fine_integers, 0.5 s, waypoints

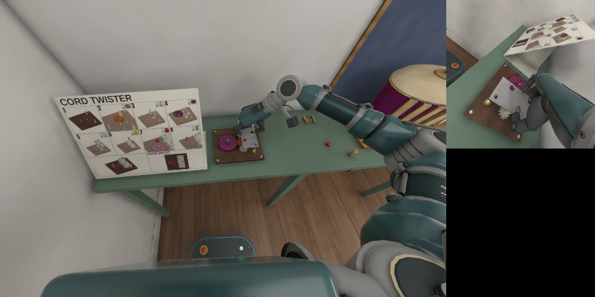R 501 -119 865, 8 -1 -100, -6 100 -1, 32, tips 16 15 112, 16 79 112, 6 45 64, -10 43 57, -22 42 52. Base. Camera 123 -7 1360, 53 -2 -85, -4 -100 0
50097,-11867,86468,-910,30643,-170,3230,1581,1474,11175,1597,7942,11243,624,4465,6378,-978,4268,5684,-2202,4179,5164,0,0,0

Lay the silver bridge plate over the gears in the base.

50092,-11885,85182,-913,30636,-168,1749,1681,3774,10575,1901,5745,10436,624,4465,6279,-1078,4368,5584,-2202,4179,5064,-8,-10,3
